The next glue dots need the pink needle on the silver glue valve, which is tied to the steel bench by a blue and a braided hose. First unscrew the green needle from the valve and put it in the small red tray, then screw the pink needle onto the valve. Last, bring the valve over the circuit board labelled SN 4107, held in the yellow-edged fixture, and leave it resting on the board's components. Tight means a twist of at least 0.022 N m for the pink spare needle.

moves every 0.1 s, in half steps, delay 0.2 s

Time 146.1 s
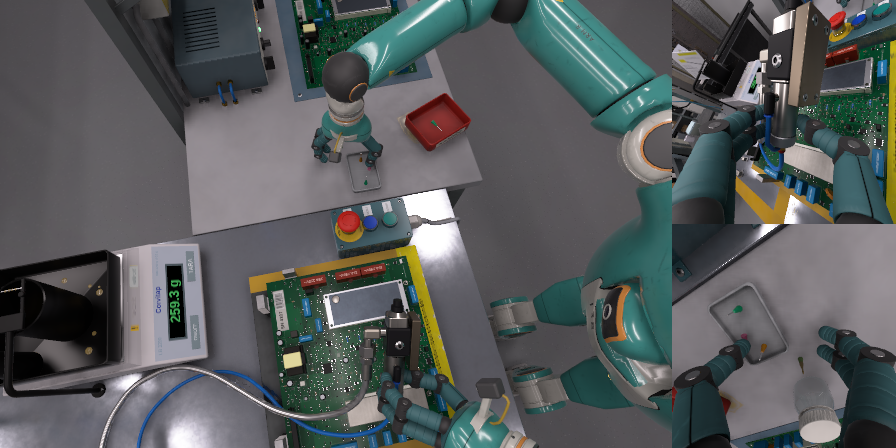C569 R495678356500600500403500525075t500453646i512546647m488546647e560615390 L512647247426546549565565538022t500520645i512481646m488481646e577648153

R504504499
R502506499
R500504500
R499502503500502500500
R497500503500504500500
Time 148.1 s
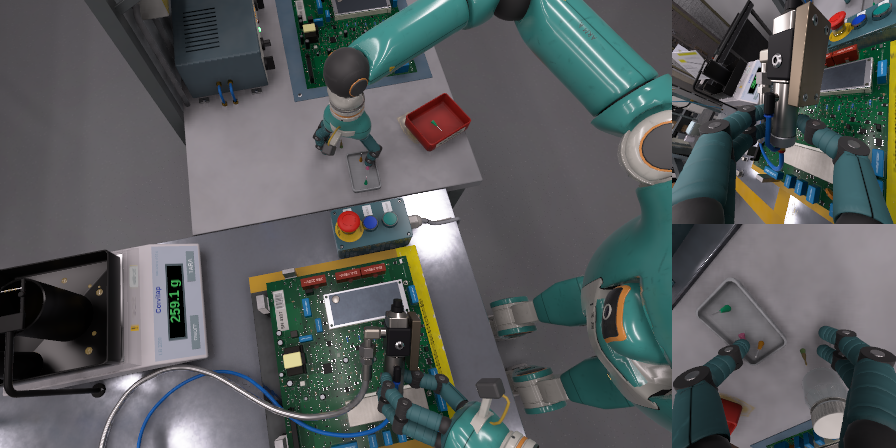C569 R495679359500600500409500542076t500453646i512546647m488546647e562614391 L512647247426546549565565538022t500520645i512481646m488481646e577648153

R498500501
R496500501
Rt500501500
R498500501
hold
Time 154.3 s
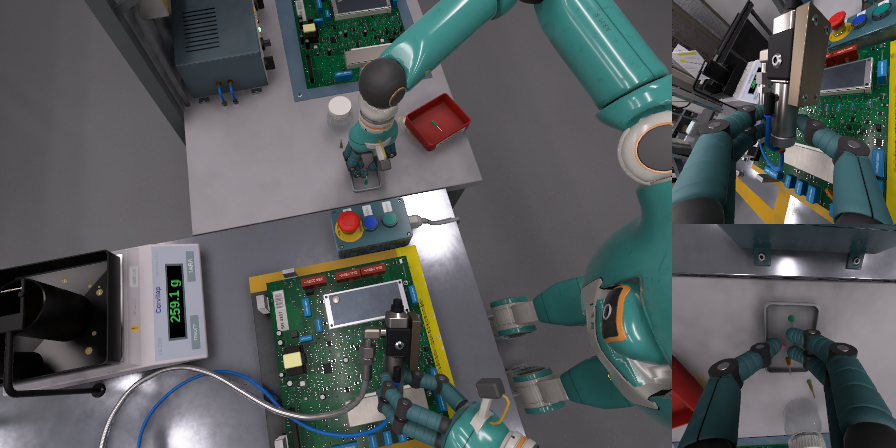C569 R505679351494600495404493474004t500489645i512510647m488511647e569610395 L512647247426546549565565538022t500520645i512481646m488481646e577648153

hold
Rt500499501
Rt500504501i500495500m500495500
hold
Rt500505500i500495500m500495500
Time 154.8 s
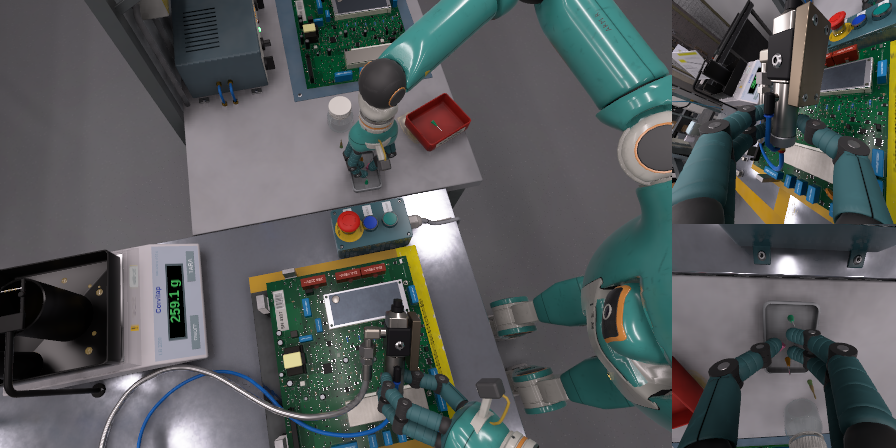C569 R505679351494600495404493474004t500489645i512510647m488511647e569610395 L512647247426546549565565538022t500520645i512481646m488481646e577648153

Rt500502499i500498499m500498499
Rt500503499i500498499m500497499
Rt500503499i500498499m500497499
Rt500503499m500497499
hold
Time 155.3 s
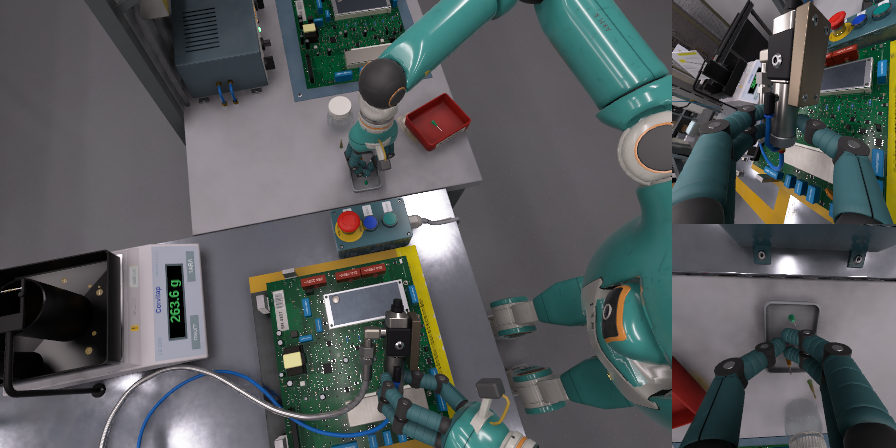C569 R505679351494600495404493474000t500493645i512505646m488506647e569610395 L512647247426546549565565538022t500520645i512481646m488481646e577648153

hold
hold
R500488500
R503476501
R516476505
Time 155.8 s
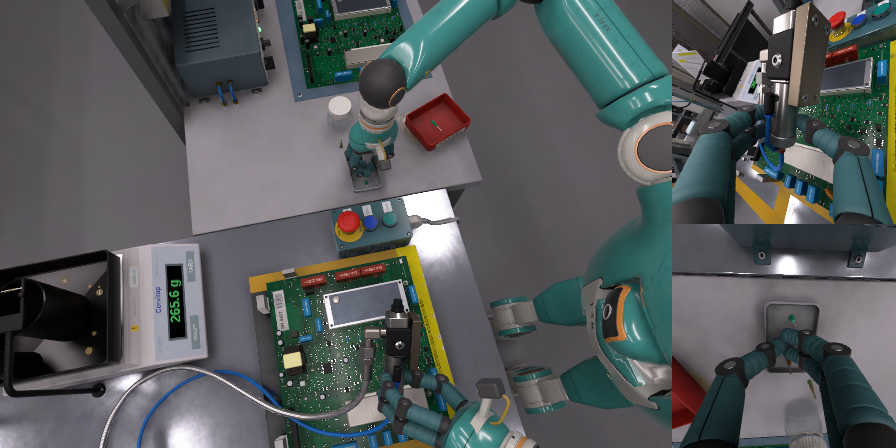C569 R505679351494600495404493474000t500494645i512505646m488506647e569610395 L512647247426546549565565538022t500520645i512481646m488481646e577648153

R530486509
R547494516
R559502518
R551510515
R535518509
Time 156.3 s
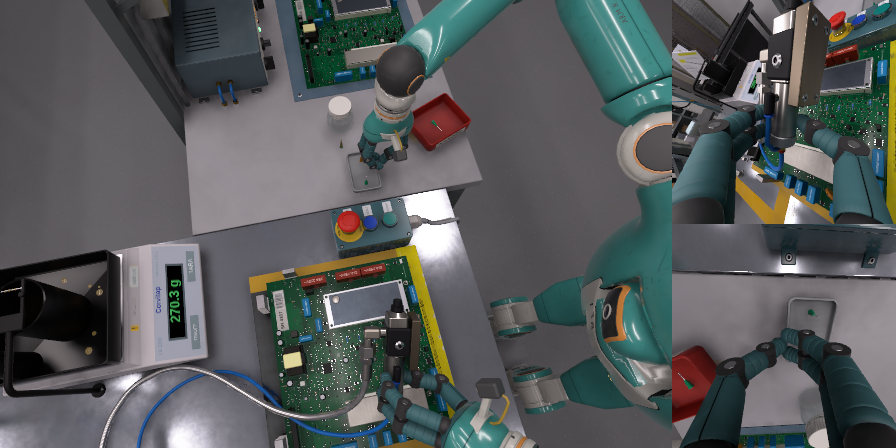C569 R511675353494600495404493474000t500494645i512505646m488505646e575604397 L512647247426546549565565538022t500520645i512481646m488481646e577648153

R519520506
R508516504498500501500
R503512501
R502506499
hold
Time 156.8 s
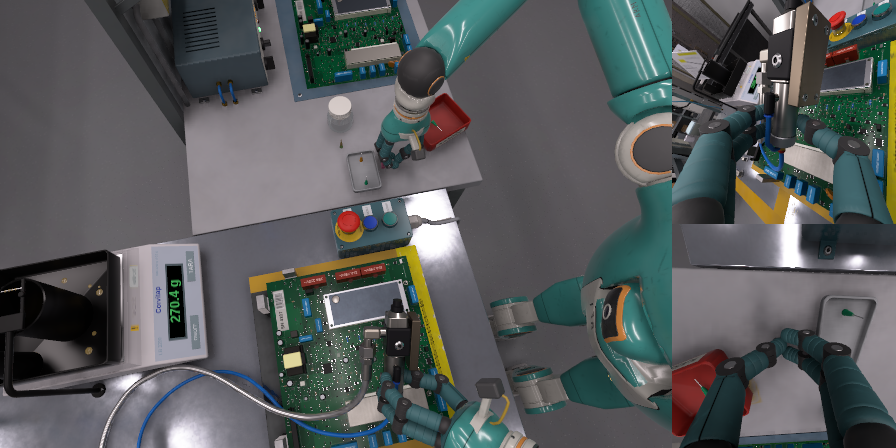C569 R519680356494600495404492474000t500494645i512505646m488505646e582598397 L512647247426546549565565538022t500520645i512481646m488481646e577648152

R500500500
hold
hold
R500476500i500499500
R497454497t500498500i500502500m500502500
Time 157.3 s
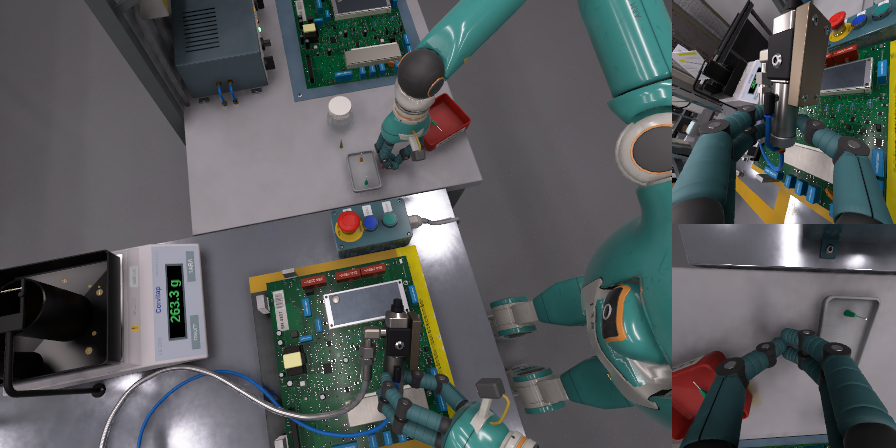C569 R519680356494600495404492474000t500494645i512505646m488505646e582598397 L512647247426546549565565538022t500520645i512481646m488481646e577648153

R485454488t500495500i500505500m500505500
R477468482t500494500i500506500m500506500
R482484485
R491492492
R497496497 L502496499
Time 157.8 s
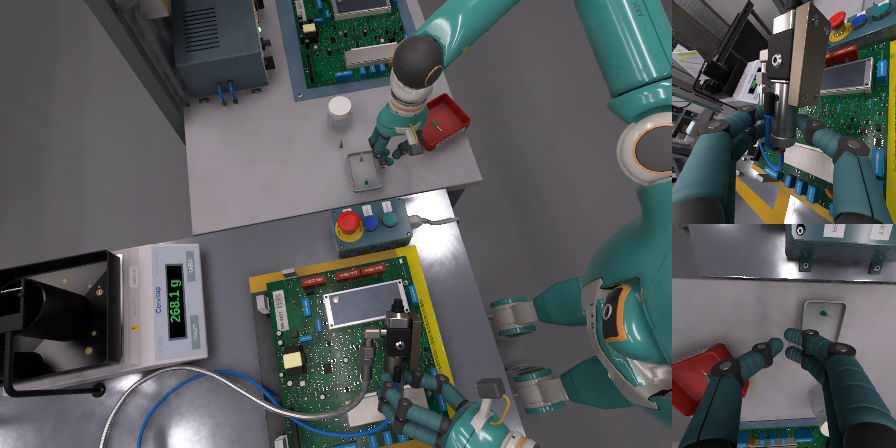C569 R516671353494600494404492474002t500490645i512509646m488509646e581598397 L512647247426546549565565538022t500520645i512481646m488481646e577648153

R499498498
hold
hold
R500500500
hold
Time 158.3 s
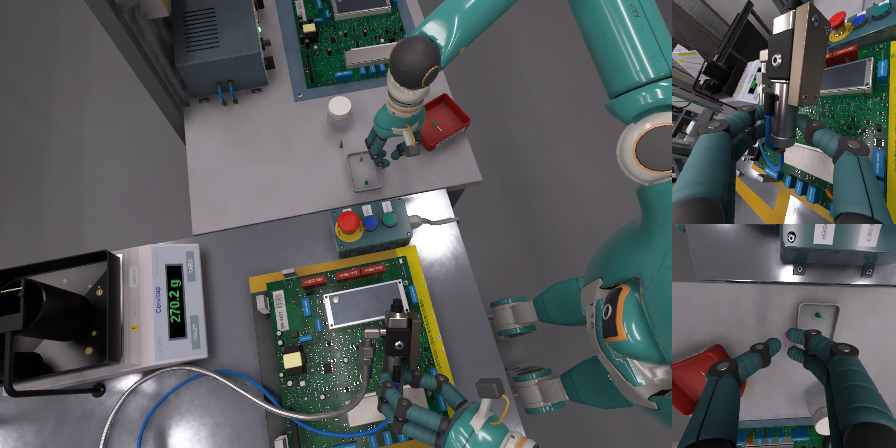C569 R515670352494600494404493474005t500488645i512511646m488511646e579600397 L512647247426546549565565538022t500520645i512481646m488481646e577648153

R501500502502500499500
R499504511505504496500
R497510522506510494500
R497516528506512492500
R496518527506512492500
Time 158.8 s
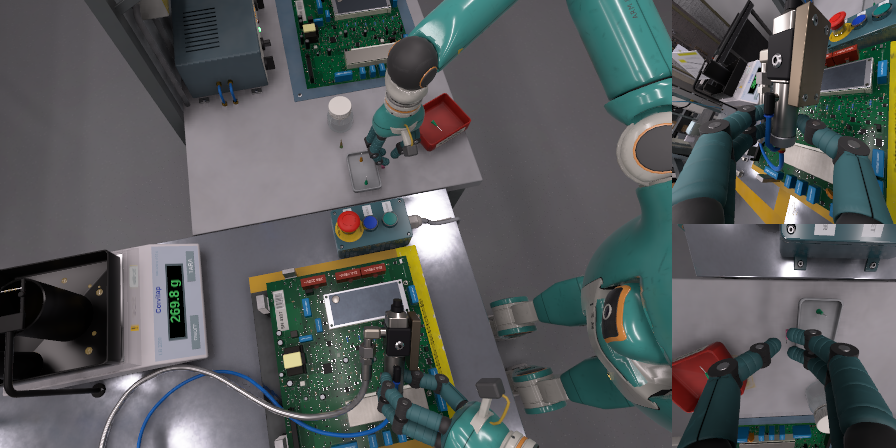C569 R515671353495600496403494475005t500488645i512511646m488511646e579600397 L512647247426546549565565538022t500520645i512481646m488481646e577648153

R499520515
R500522506
R501518502502500499500
R502514499
R502508499
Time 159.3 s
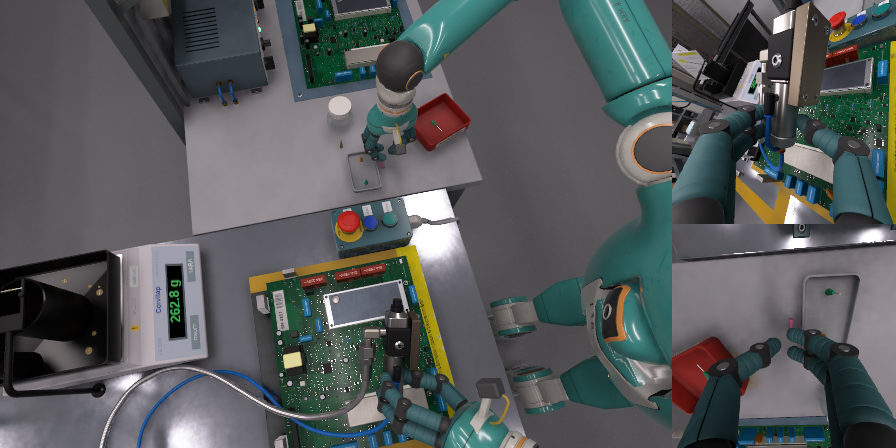C569 R515676359500600500401500483005t500488645i512511646m488511646e577603397 L512647247426546549565565538022t500520645i512481646m488481646e577648153

R500504500
hold
hold
hold
R500504500
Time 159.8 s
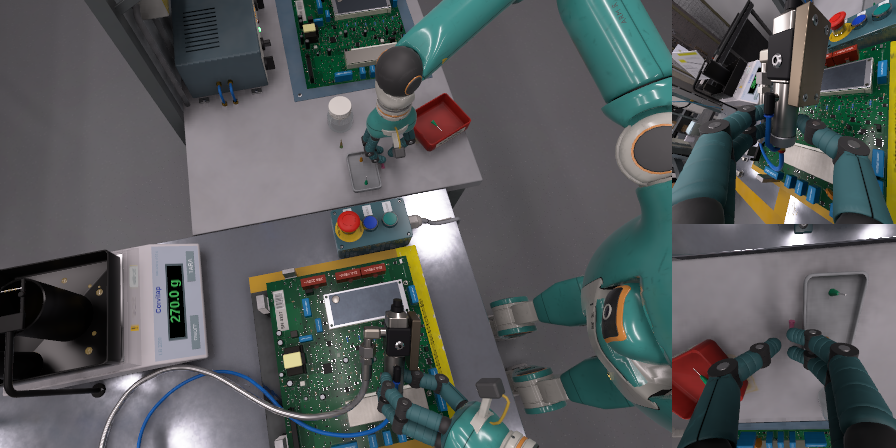C569 R515678359500600501401500483005t500488645i512511646m488511646e576604397 L512647247426546549565565538022t500520645i512481646m488481646e577648153

R499506498
R501506497
R502504499
R504502501
R504502501
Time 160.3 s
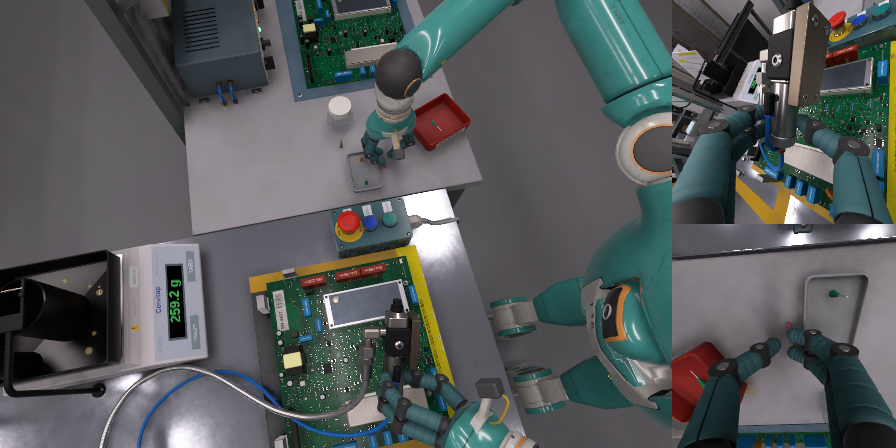C569 R515679359500600501401500483005t500488645i512511646m488511646e576604397 L512647247426546549565565538022t500520645i512481646m488481646e577648153

R504500501500492500500
R505500503500484500500
R505500503500480500500
R503500503500478500500
R503498501498480501500
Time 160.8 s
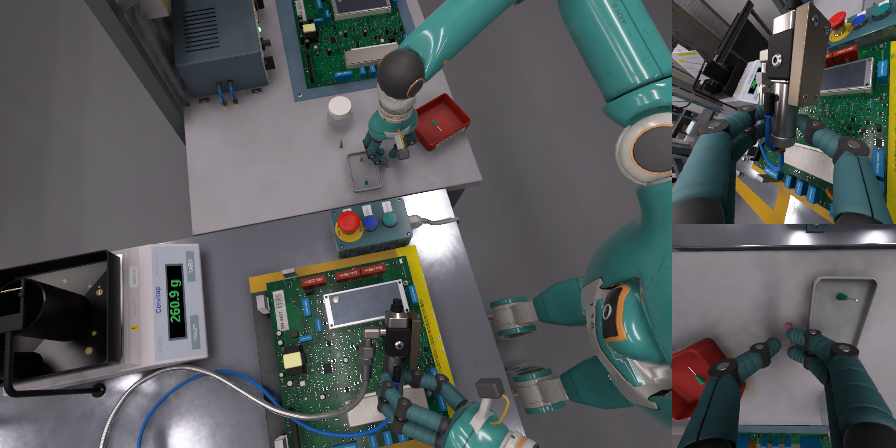C569 R516680359500600501403500475005t500488645i512511646m488511646e576604397 L512647247426546549565565538022t500520645i512481646m488481646e577648153

R503498501498482501500
R503500501500488500500
R501500502500494500500
R501500502
hold
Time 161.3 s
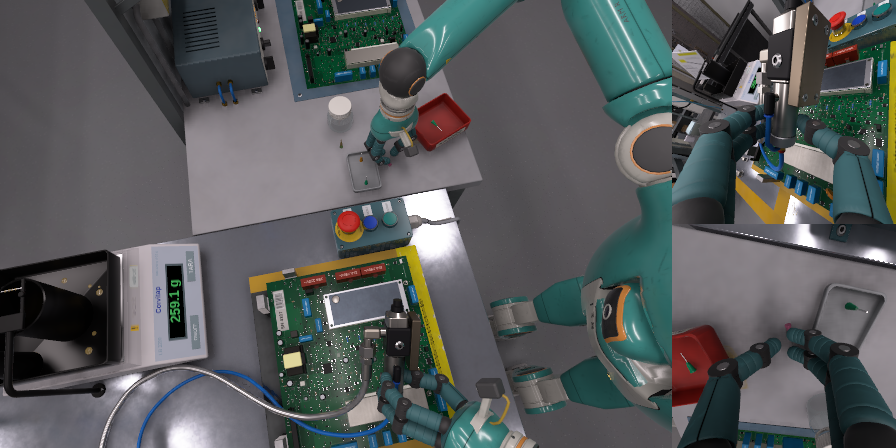C569 R516680359500600500408500461005t500488645i512511646m488511646e577603397 L512647247426546549565565538022t500520645i512481646m488481646e577648153

R500498500
R500494500
R500486500
R500482500
R501486497501508502500
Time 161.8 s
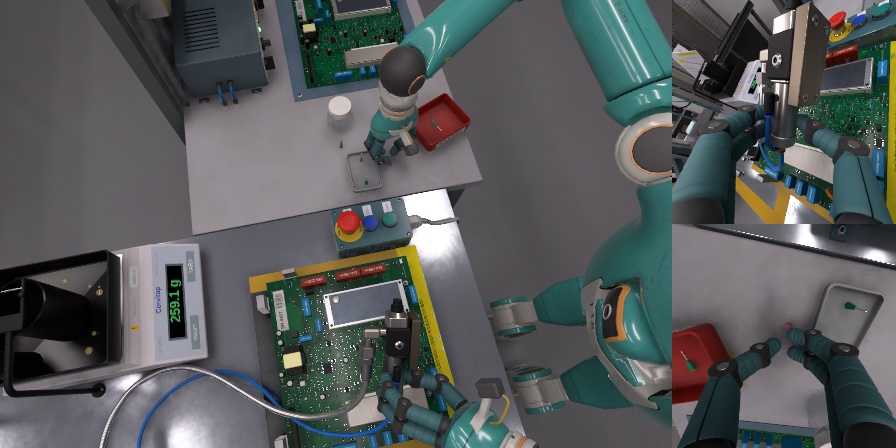C569 R516679360500600500408500460005t500488645i512511646m488511646e577603397 L512647247426546549565565538022t500520645i512481646m488481646e577648153

R501496496501518504500
R502500493501526504500
R501502491501532504500
R501502491502532506500
R503500491500532506500
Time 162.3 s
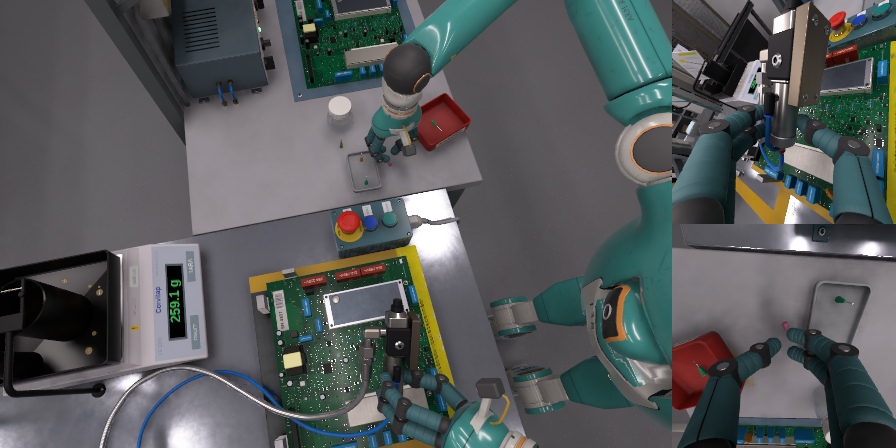C569 R516677359498600501403498475005t500488645i512511646m488511646e578602397 L512647247426546549565565538022t500520645i512481646m488481646e577648153

R503500491500534506500
R501500491502532506500
R502500493501526504500
R501500496501520502500
R501500497501512502500
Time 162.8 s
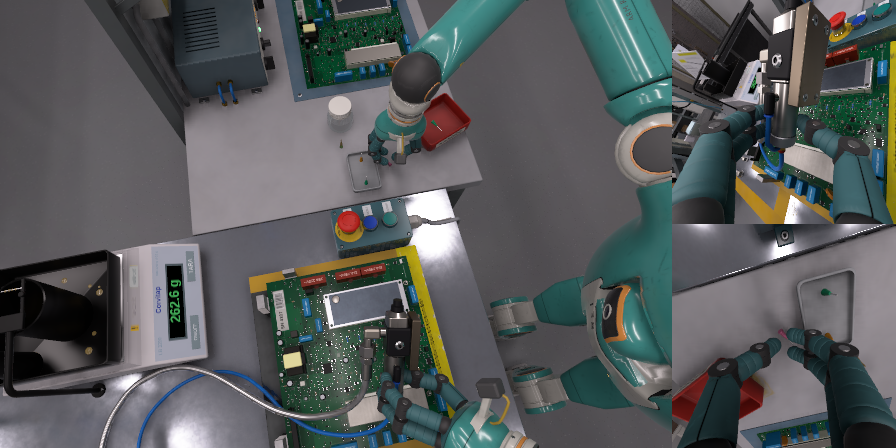C569 R516677356493600504400493505005t500488645i512511646m488511646e578601397 L512647247426546549565565538022t500520645i512481646m488481646e577648153

hold
R500500500500502500500
hold
hold
hold
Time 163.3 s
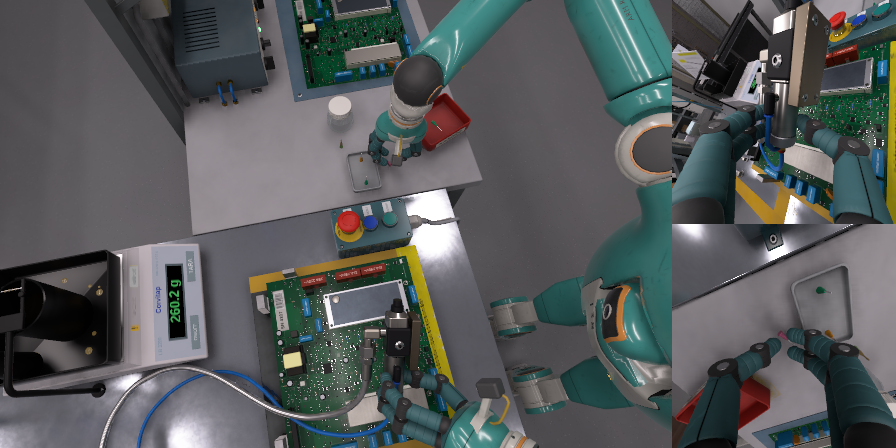C569 R516677356492600505401492513005t500488645i512511646m488511646e578602397 L512647247426546549565565538022t500520645i512481646m488481646e577648153

R504502501503498503500
R506506500506496504500
R506510500
R504512501503498501500
R503512501
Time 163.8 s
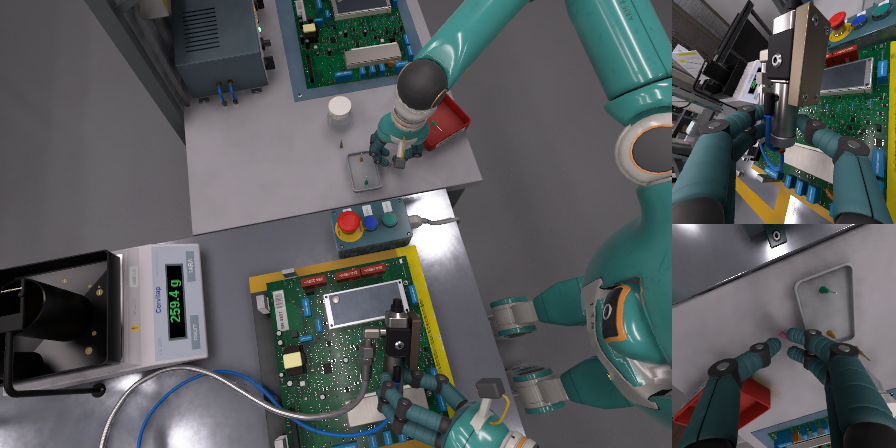C569 R517678356490599507401490511005t500488645i512511646m488511646e578601397 L512647247426546549565565538022t500520645i512481646m488481646e577648153

R500508500
R500504500
hold
Lt500472486i500520492m500524489
Rt500499501
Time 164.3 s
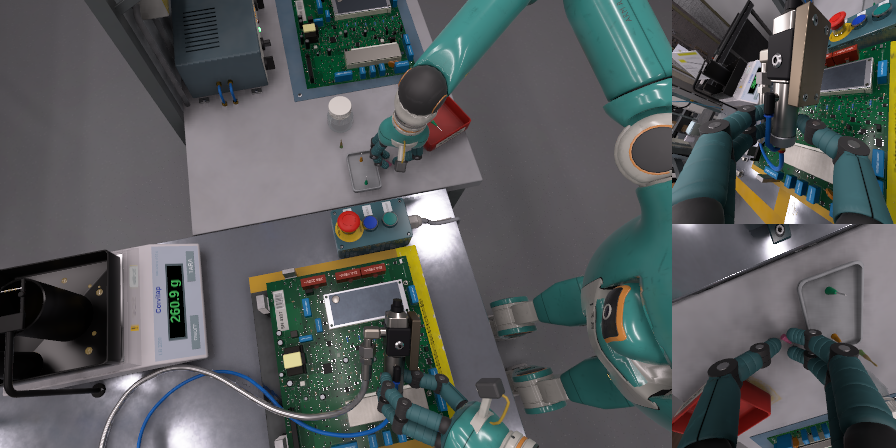C569 R517680356490599508401489510005t500488645i512511646m488511646e578602397 L512647247426546549565565538022t500520645i512481646m488481646e577648153

Rt500503501i500497501m500497501
Ri500496500m500496500
Rt500505500i500495500m500495500
Rt500503500i500497500m500497500
Rt500503498i500497499m500497499
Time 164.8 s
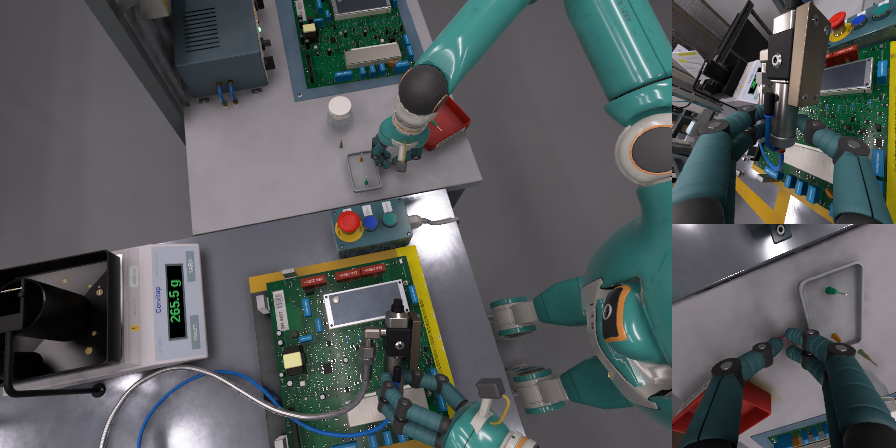C569 R517680356490599508401489510000t500491646i512509647m488508647e578602397 L512647247426546549565565538022t500520645i512481646m488481646e577648153

Rt500503499
Ri500497499m500498499
hold
hold
Rt500502499
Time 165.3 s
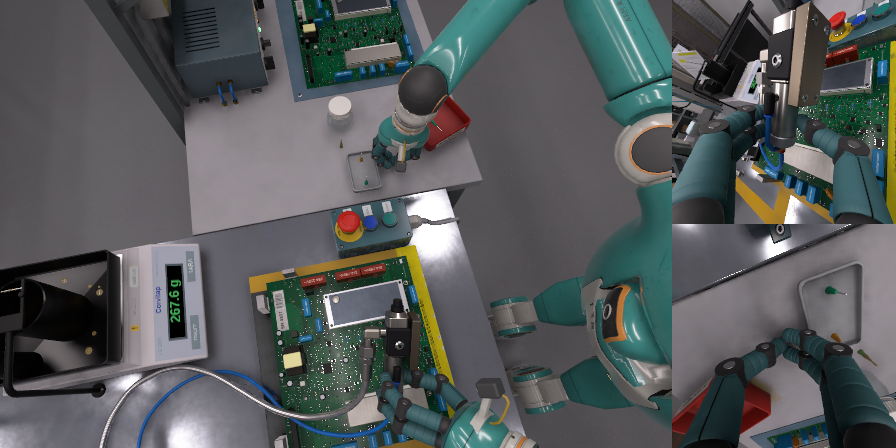C569 R517680356490599508401489510000t500494645i512506646m488505646e578602397 L512647247426546549565565538022t500520645i512481646m488481646e577648153

hold
hold
R506500498
R511498496
R521498493
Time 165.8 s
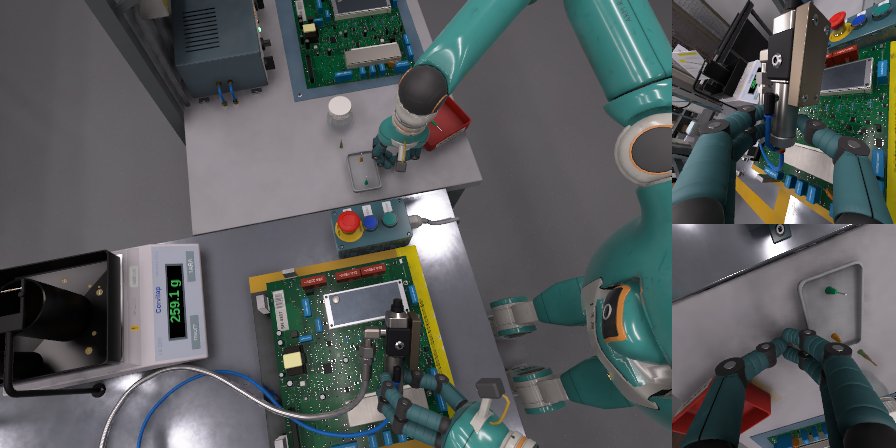C569 R517680356490599508401489510000t500495645i512506647m488505646e578602397 L512647247426546549565565538022t500520645i512481646m488481646e577648153

R530500490
R537500490
R535500490
R525500492
R515502495
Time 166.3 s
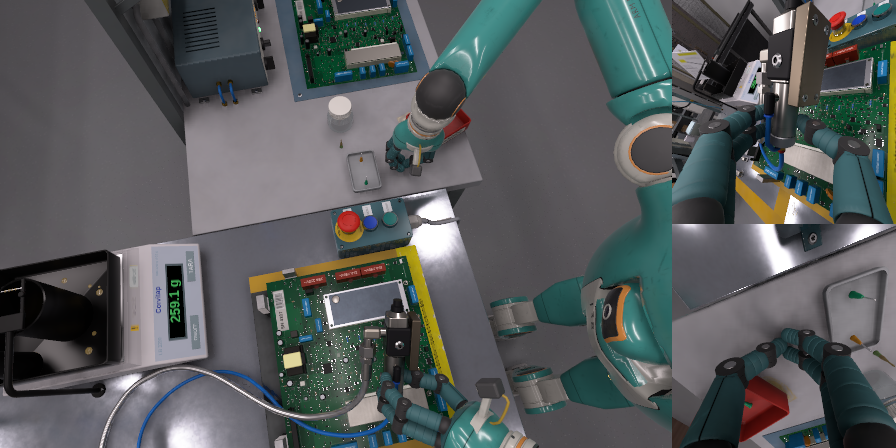C569 R524680354490599508401489510000t500495645i512505646m488505646e581599397 L512647247426546549565565538022t500520645i512481646m488481646e577648153

hold
hold
hold
R498470501497500497500t500500499i500500499
R494444502496500493500t500496500i500504500m500504500
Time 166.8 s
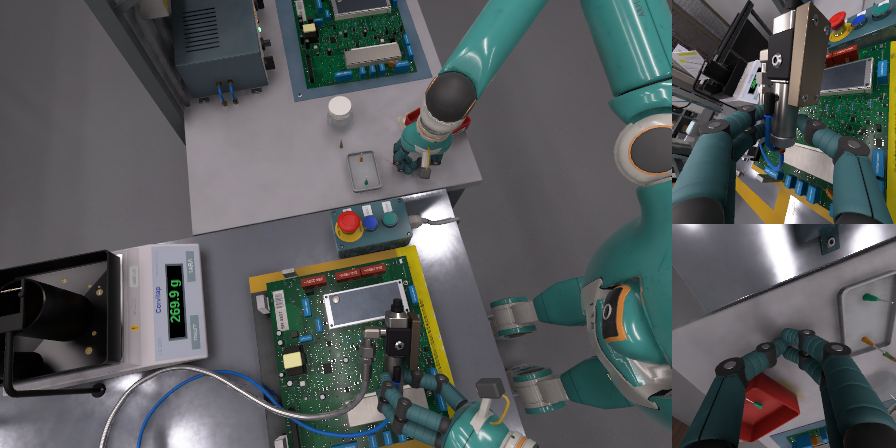C569 R527681353490599508401489510000t500495645i512505646m488505646e583597397 L512647247426546549565565538022t500520645i512481646m488481646e577648153

R491448503492500488500t500491501i500508501m500508501
R490464501489500485500t500490501i500509501m500509501
R492480501492500490500
R496490501496500495500
R500496500
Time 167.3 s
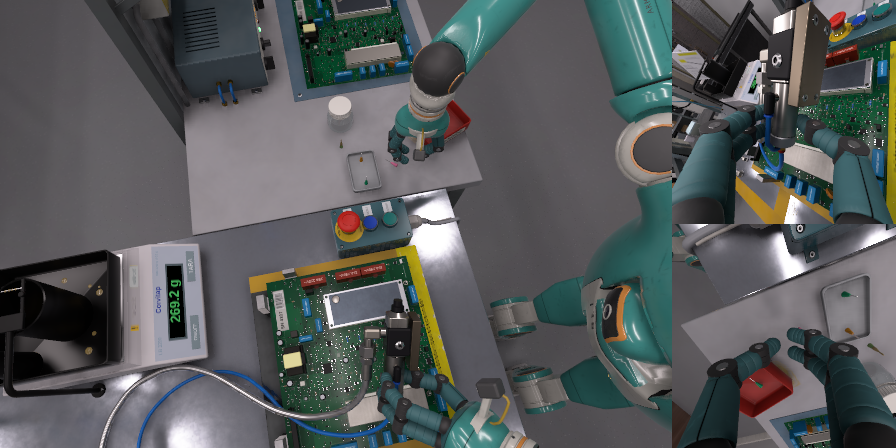C569 R525670353499600501401498511009t500486645i512512647m488512647e584595397 L512647247426546549565565538022t500520645i512481646m488481646e577648153

R500498500
hold
hold
R495508504501492502500t500501499i500498499m500498499
R491516505502484506500t500507497i500493497m500493497
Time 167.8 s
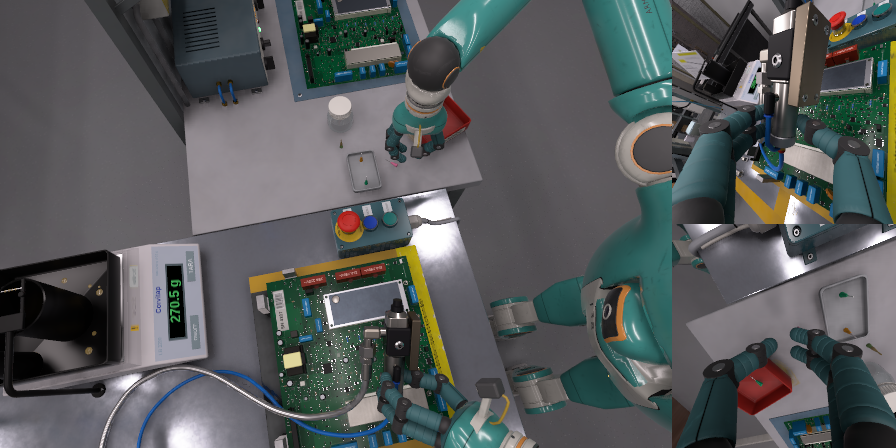C569 R525669353500600500401500511013t500484645i512515647m488515647e583596397 L512647247426546549565565538022t500520645i512481646m488481646e577648153

R487522506504478507500t500501500i500498500m500498500
R485524507505474509500t500508498i500494498m500494498
R484526509505474509500t500513494i500490496m500489496
R486524509505476509500t500499502i500501501m500501501
R489520506503480508500t500499501i500500501m500500501
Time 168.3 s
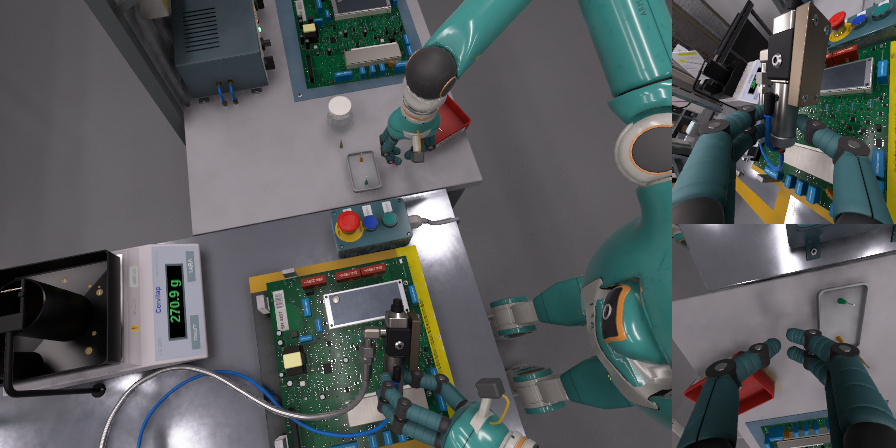C569 R522674355494600503400494492002t500490643i512509645m488509645e582597397 L512647247426546549565565538022t500520645i512481646m488481646e577648153

R492514503502484506500t500493504i500506503m500506503
R496508501t500496502
R498504501501496502500
hold
R501500502
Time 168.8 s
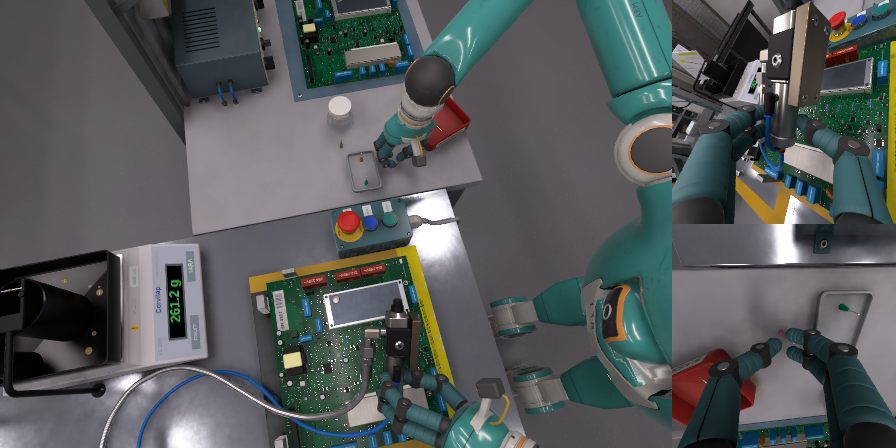C569 R519678356489599504403490478005t500488645i512511646m488510646e581598397 L512647247426546549565565538022t500520645i512481646m488481646e577648153

hold
hold
hold
R504504499
R506510498
R504512499
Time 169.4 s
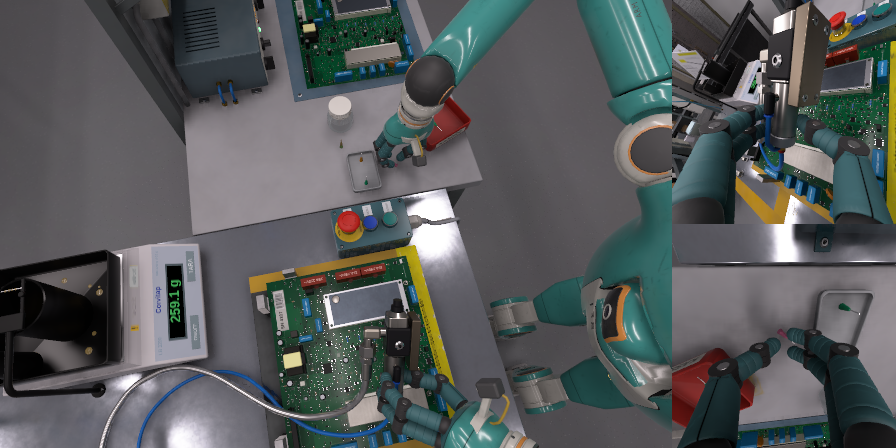C569 R519678356488599504403490477006t500488646i512511646m488511647e582598397 L512647247426546549565565538022t500520645i512481646m488481646e577648153

R502508499
R500504500
hold
hold
Rt500505500i500495500m500495500
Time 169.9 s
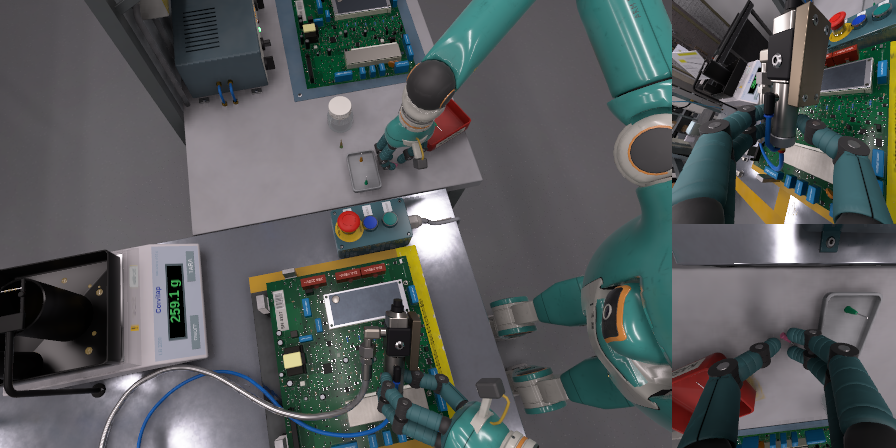C569 R520680356488599504403490477006t500488645i512511646m488511647e581598397 L512647247426546549565565538022t500520645i512481646m488481646e577648153

hold
Ri500495500m500495500
Rt500501500i500499500m500499500
Rt500503499i500497499m500497499
hold
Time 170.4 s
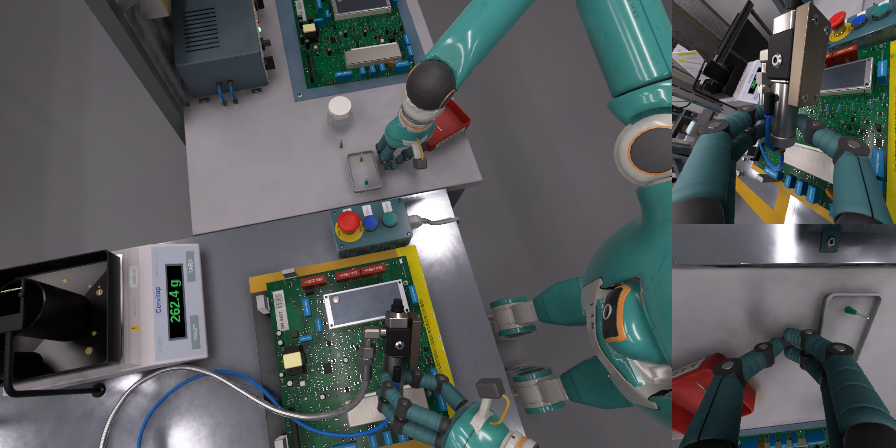C569 R520680356489599504403490477000t500492645i512507647m488507647e581598397 L512647247426546549565565538022t500520645i512481646m488481646e577648153

hold
hold
R504500499
R506500498
R509500497
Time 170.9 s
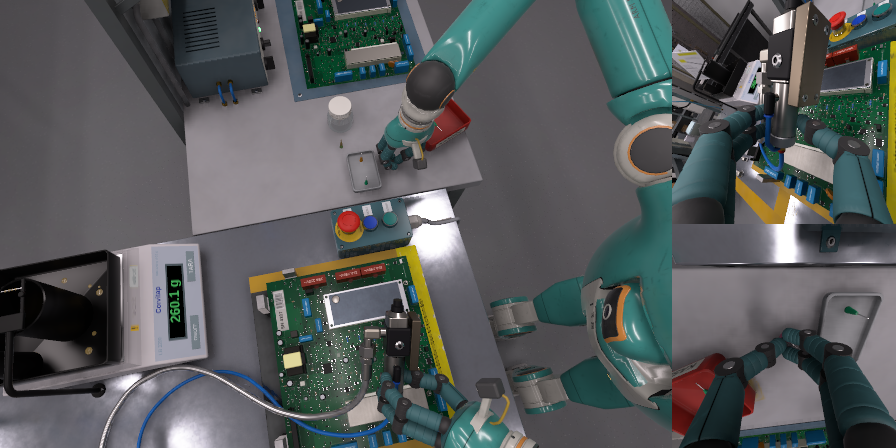C569 R519680356488599504403490477000t500494645i512506646m488505646e581599397 L512647247426546549565565538022t500520645i512481646m488481646e577648153

R511500496
R514500497m500498499
R514500497
R513500496
R513502496
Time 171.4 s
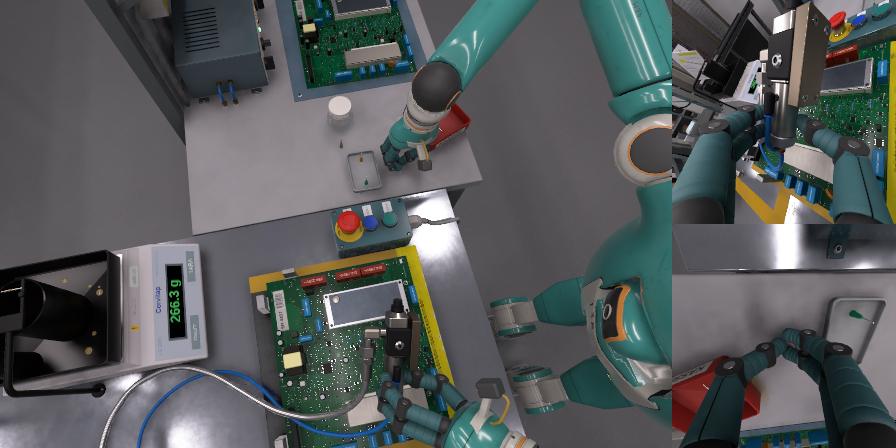C569 R522680355488599504403490477000t500494645i512506646m488505646e582597397 L512647247426546549565565538022t500520645i512481646m488481646e577648153

R513500496
R511500496
hold
hold
hold
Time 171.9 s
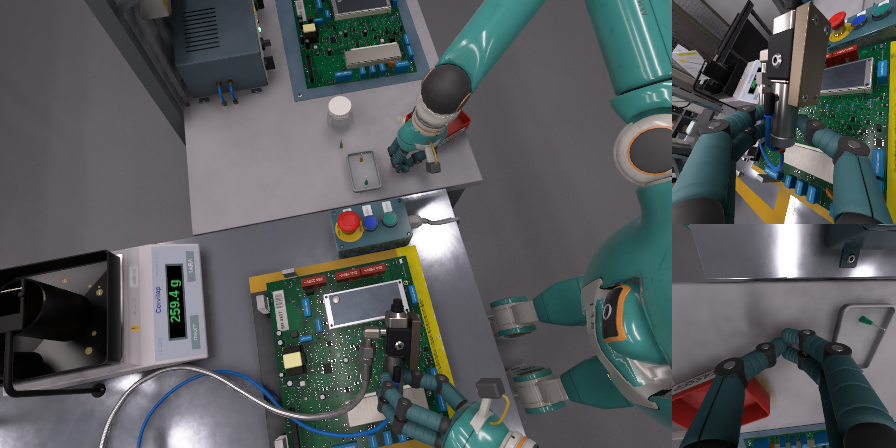C569 R525681354488599504403490477000t500495644i512505646m488505646e584595397 L512647247426546549565565538022t500520645i512481646m488481646e577648153

R500480500t500507497i500494498m500494498
R499462503499498498500t500509496i500493497m500493497
R491456505497494492500t500503499i500498499m500497499
R485458505495490485500t500501500m500499500
R482466504495490485500
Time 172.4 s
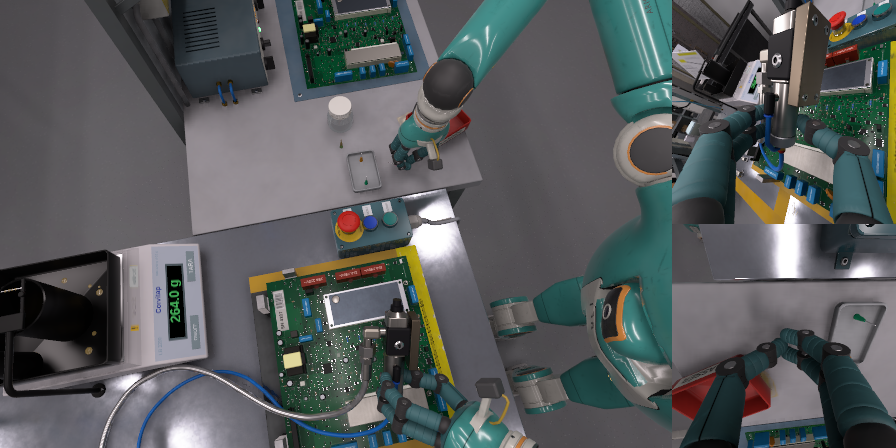C569 R525676354489599504403490477000t500496644i512504646m488503646e585594397 L512647247426546549565565538022t500520645i512481646m488481646e577648153

R486476503497492486500t500501500i500499500
R492486503499494492500
hold
Rt500502499m500498499
Ri500498499
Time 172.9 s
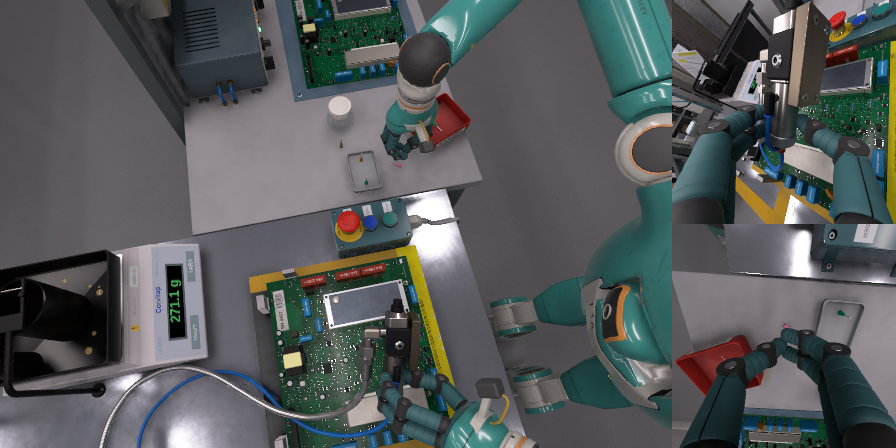C569 R522668355501600500405501470000t500495645i512505646m488504646e582597397 L512647247426546549565565538022t500520645i512481646m488481646e577648153

Rt500501499
Rt500492503i500508503m500508503
Rt500469508i500521506m500531507
Rt500452507i500545506m500546506
Rt500447501i500555500m500554499
